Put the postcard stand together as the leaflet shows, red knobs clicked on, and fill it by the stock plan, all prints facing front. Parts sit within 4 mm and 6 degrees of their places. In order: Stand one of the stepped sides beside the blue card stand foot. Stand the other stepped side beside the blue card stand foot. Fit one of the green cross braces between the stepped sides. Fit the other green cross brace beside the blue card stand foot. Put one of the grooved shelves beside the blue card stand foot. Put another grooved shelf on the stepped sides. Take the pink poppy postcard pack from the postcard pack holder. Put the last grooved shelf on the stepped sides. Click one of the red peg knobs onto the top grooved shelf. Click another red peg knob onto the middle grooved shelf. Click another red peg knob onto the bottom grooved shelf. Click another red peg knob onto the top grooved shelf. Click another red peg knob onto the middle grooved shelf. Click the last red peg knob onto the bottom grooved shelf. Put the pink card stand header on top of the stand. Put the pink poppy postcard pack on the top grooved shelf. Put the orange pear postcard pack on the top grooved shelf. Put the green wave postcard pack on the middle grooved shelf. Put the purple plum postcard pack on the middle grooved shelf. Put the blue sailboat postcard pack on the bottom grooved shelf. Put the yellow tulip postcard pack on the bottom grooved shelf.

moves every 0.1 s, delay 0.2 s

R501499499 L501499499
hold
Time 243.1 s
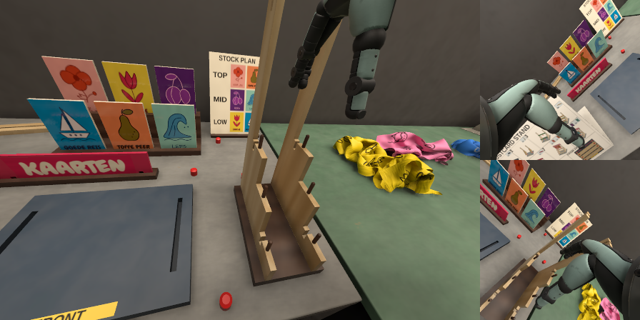C537 R523504297500600500480500598081t513490603i518589604m503590605e595493271 L405493261500600500520500402081t513510603i520411604m505410605e396492179 E487510

Li501500500
Lm501500500
Li502500500m502500500
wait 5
R501496498 L501496498
R501492497e500494498 L501492497e502493499
R501488497501500500500e501488495 L501488496501500500500e502486496
R501484496e502482493 L501484496e502480494
R501481497e502479492 L501481496e502475495
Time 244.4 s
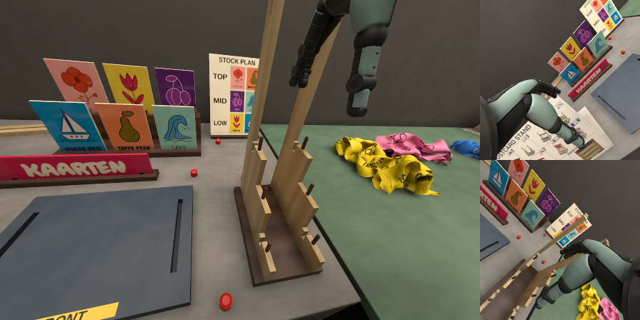C536 R523504298500600500480500598081t513490603i518589604m503590605e595492270 L405493262500600500520500402081t513510603i520411604m505410605e397492179 E487510

R501478498e502476492 L501478497e503471495
R501475499e501474491 L501476499e504469495
R501472499501500501500e500473491 L501473499501500501500e505468496
R501474499e500474491 L501474499e504469496
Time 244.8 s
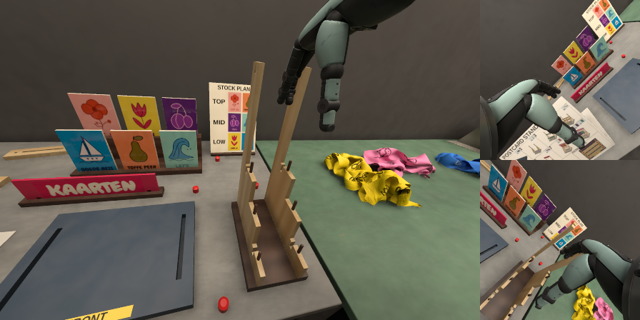C532 R521508305500600501479499598081t513490603i518589604m503590605e594495274 L403497268500600501521500402081t513510603i520411604m505410605e398494183 E487510

R501479499e501476493 L501478499e503471497
R501480500e500477494 L501480499e502473497
R501479500e500477493 L500479499e502473497
R501479499e499477493 L500478499e503473497
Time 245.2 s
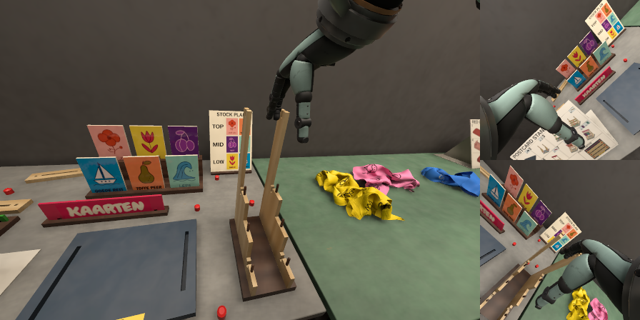C528 R519512313500600501479499598081t513490603i518589604m503590605e592498279 L401502275499600501521501402081t513510603i520411604m505410605e398495189 E487510

R500480499e499478494 L501479499e503473498
R501481499e499478495 L501481499e502474498
R501479499e499477494 L501479499e503473498
R501479499e499477494 L501479499e504473498
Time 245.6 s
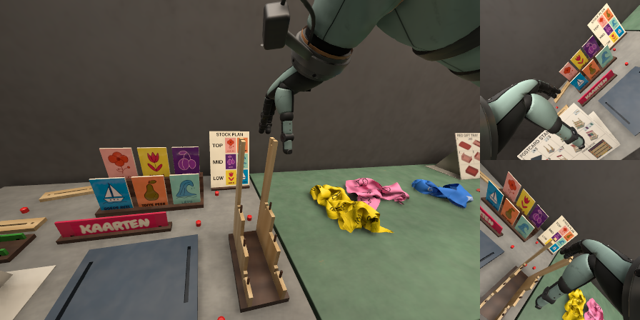C525 R517516321500600501479499598081t513490603i518589604m503590605e591501283 L400506282499600501522501402081t513510603i520411604m505410605e398496194 E487510

R501479500e499477494 L501479499e504473499
R501480500e498478495 L501479500e503474499
R500479500e498478495 L500478500e504474500
R500479500500500500500e498478495 L500479499e504475499
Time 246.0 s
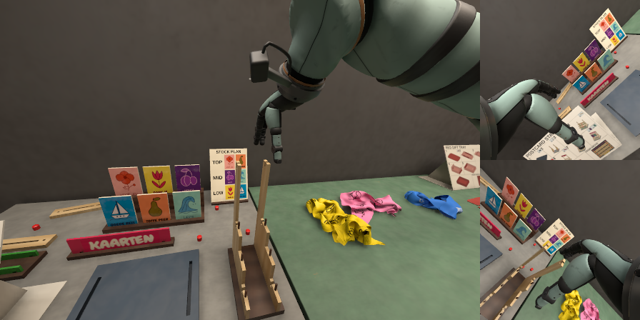C521 R515520328500600501478499598081t513490603i518589604m503590605e589503288 L398509289499600501522501402081t513510603i520411604m505410605e398497199 E487510

R501480499e499479495 L501481499e503476499
R501480499e499479495 L501480499e503476500
R501479500e498479495 L501479499e504476501
R501480500e498480496 L501480500500500500500e504477501
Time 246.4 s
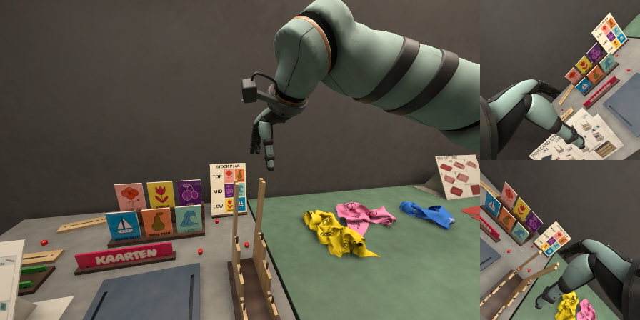C519 R514523334500600501478499598081t513490603i518589604m503590605e587504291 L396512295499600501522501402081t513510603i520411604m505410605e399497204 E487510

R501481499e498480496 L501480500e503477501
R501480500500500500500e498479496 L500480500e503477501
R501480500e498479496 L500481499e503477501
R500480499e498480496 L501480499500500500500e503478501
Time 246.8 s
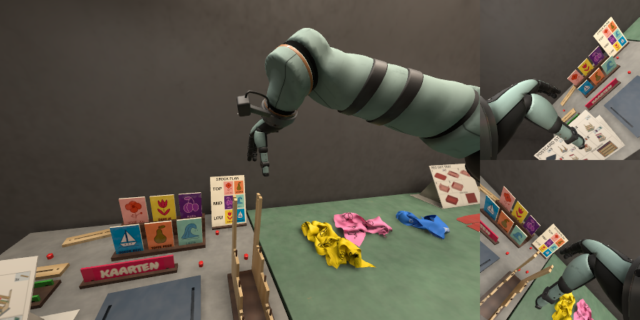C517 R512525340500600501478499598081t513490603i518589604m503590605e585505294 L395514301499600501522501403081t513510603i520411604m505410605e399497209 E487510

R501481499e498480497 L501479499e503478502
R501480500500500500500e498480497 L501480500e502478502
R501479500e498479497 L501480500500500500500e502478502
R501481500e498479497 L500480500e502478502
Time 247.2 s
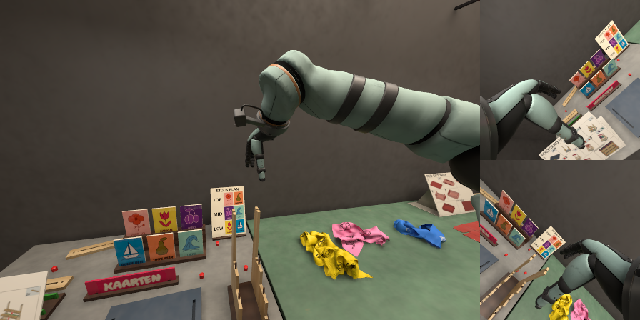C515 R511526345500600501478499598081t513490603i518589604m503590605e583506297 L394516306500600500522501403081t513510603i520411604m505410605e399498214 E487510

R500483500e499480497 L500482500e501479501
R500486500e499482498 L501486500e499481500
R501490500e500487499 L501490499e499487501
R501494500e499494500 L501494499e499494502
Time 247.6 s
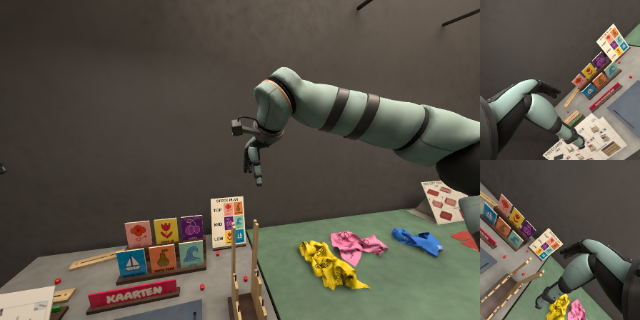C513 R510530349500600500478500598081t513490603i518589604m503590605e582507300 L393519310500600500522500403081t513510603i520411604m505410605e399499218 E487510

R501497499499500500500e499499500 L501497500
R501498499 L501497500500500500500
hold
L501497498
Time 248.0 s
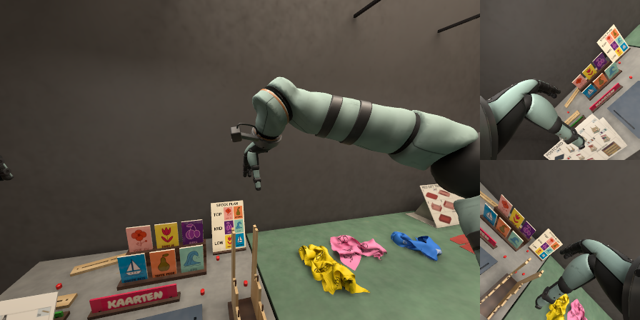C513 R510531350500600499478501598081t513490603i518589604m503590605e582507300 L393520311500600500522500403081t513510603i520411604m505410605e399499218 E487510

hold
R501497498 B502498497
B508491486
B516480469
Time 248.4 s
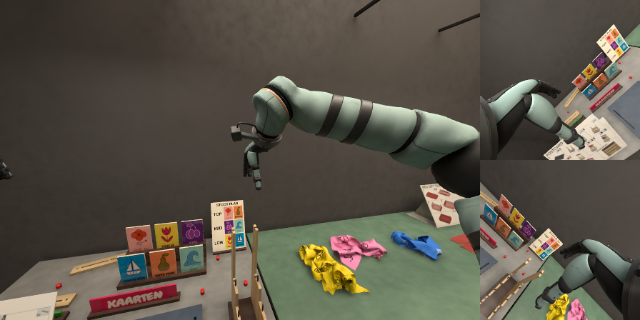C513 R510530350500600500478500598081t513490603i518589604m503590605e582507301 L393519311500600500522500403081t513510603i520411604m505410605e399499219 E487510

B523470453
B529463443
B530460440
B528463444
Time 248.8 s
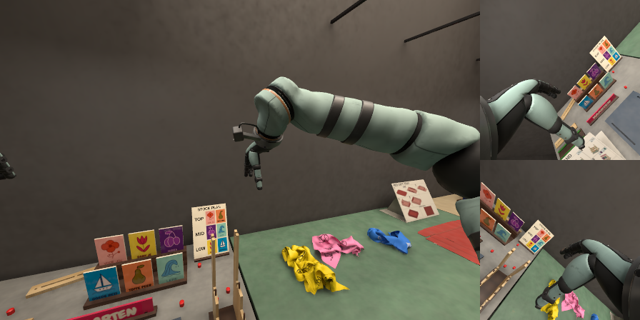C512 R511530351500600500478500598081t513490603i518589604m503590605e585508302 L394520312500600500522500403081t513510603i520411604m505410605e401498221 E487510

B523471455
L494497486501500499500 B515482471
B505493488
hold
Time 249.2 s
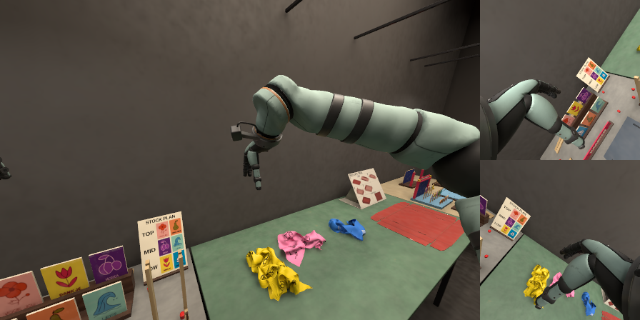C513 R510531349499600499478501597081t513490603i518589604m503590605e579507296 L392519310499600499522499403081t513510603i520411604m505410605e395499213 E487510

hold
hold
hold
hold
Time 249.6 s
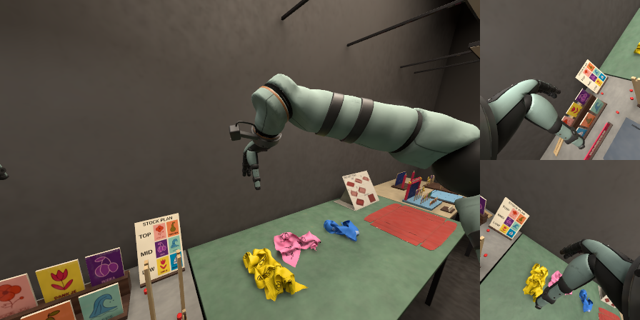C512 R510530350501600500478500597081t513490603i518589604m503590605e583507302 L393520311501600500522500403081t513510603i520411604m505410605e400499220 E487510

hold
hold
hold
hold
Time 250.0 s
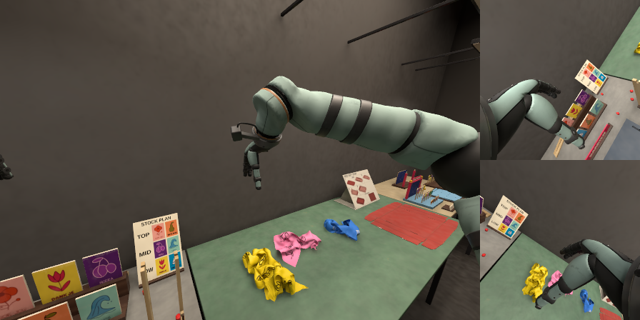C513 R510531350500600499478501598081t513490603i518589604m503590605e581507299 L393519311500600499522499403081t513510603i520411604m505410605e398499217 E487510

L499499498 E503503
R501500501 E518521
E543551
E570583
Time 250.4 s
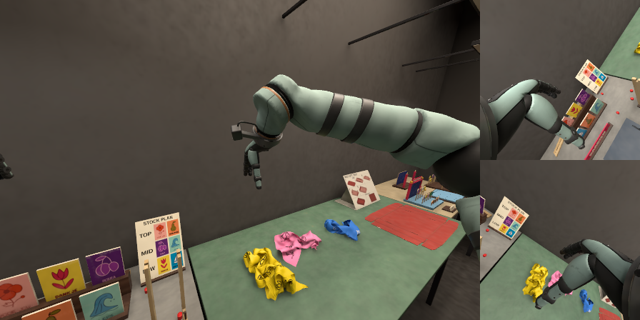C514 R512530350500600500480500598081t513490603i518589604m503590605e583507299 L394519314500600500520500402081t513510603i520411604m505410605e399498221 E488512

E588604
E591607
E577591
E549558
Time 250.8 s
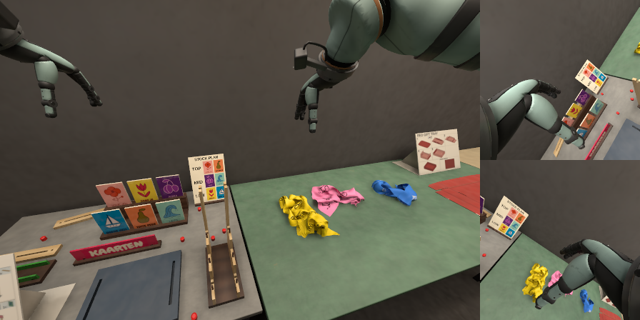C537 R553522343500600500513500599081t513490603i518589604m503590605e602498271 L429511348500600500487500401081t513510603i520411604m505410605e402490258 E507535

hold
hold
hold
hold
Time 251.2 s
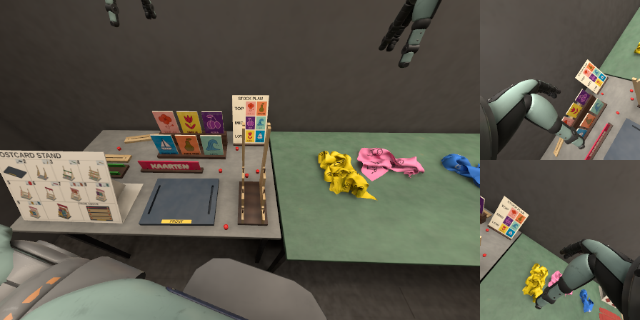C548 R571518336500600500530500595081t513490603i518589604m503590605e608495256 L450507361500600500470500405081t513510603i520411604m505410605e408487278 E517546

hold
hold
L498497488499504497500t500498501i500505501m500502500e488508500
L496498477498508495500t500493501i500510501m500508500e472518499
L492509469500513495500t500488501i500514501m500512500e457533500
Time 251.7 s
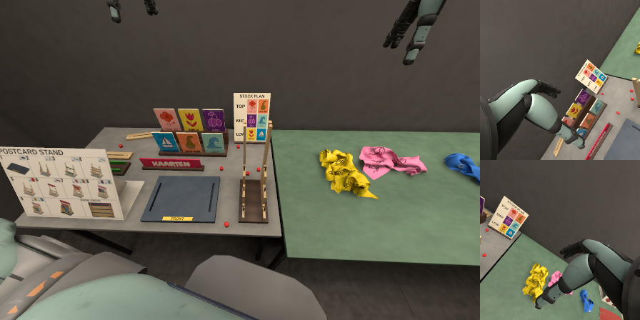C548 R571518336500600500530500595081t513490603i518589604m503590605e608495256 L450507360501600499469500405081t513510603i520411604m505411605e406488278 E517546

L491522463503516496500t500488501i500512500m500512500e449548500
L495532466505517498500i500511500m500512500
L501537472505518499500t500494499i500511500m500512500
L507540478506517500500t500497498i500511500m500512500
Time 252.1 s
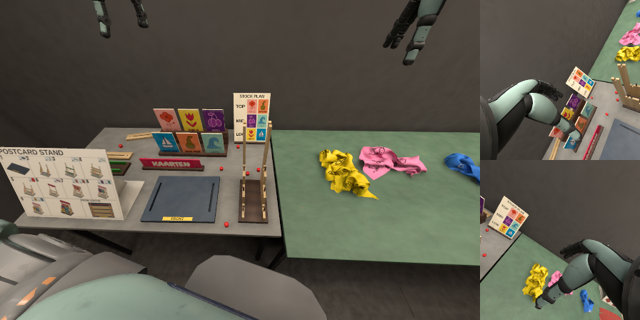C548 R571518336500600500530500595081t513490603i518589604m503590605e608495256 L447514347507600501451505413061t513499606i520426605m505423605e386507279 E517546

L513542483507517501500t500493499i500507500m500512500
L517542488507517502500t500490500i500506500m500505500
L520542491507516502500t500488500m500505500
L522543493508516502500t500495499i500504499m500503499e498533510
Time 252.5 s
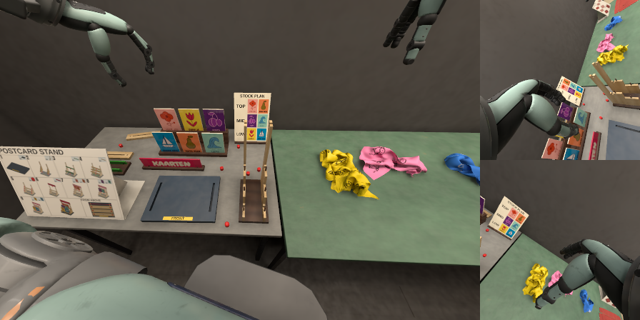C549 R571518336500600500530500595081t513490603i518589604m503590605e608495256 L451532339508599510430513430042t513492604i520438606m505437605e378530284 E517546

L524544495508516502500t501479495i499512497m500513496e500531511
L527544498508515502500t500498500i501500500m500501500e503524512
Re499500501 L529543500508514502500t501489498i500504499m500504499e506523515
L530541500508514503500t499506502i501494501m500494502e510526520
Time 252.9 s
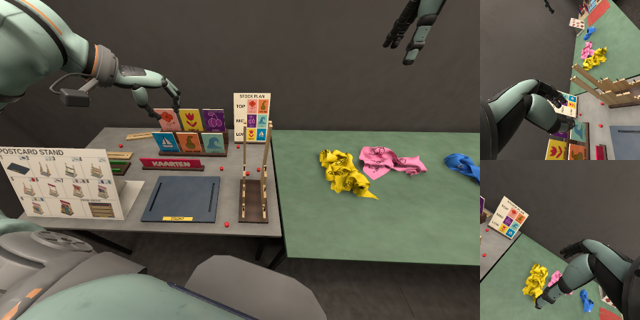C548 R571518336500600500530500595081t513490603i518589604m503590605e608495256 L461553338508598520415517450019t513477603i519446604m505445603e378543288 E517546

L531541501507513503500e513533523
L532540501507512503500e519538525
L532539500508511504500e522541523
L533540499508511504500t500501500e526543520
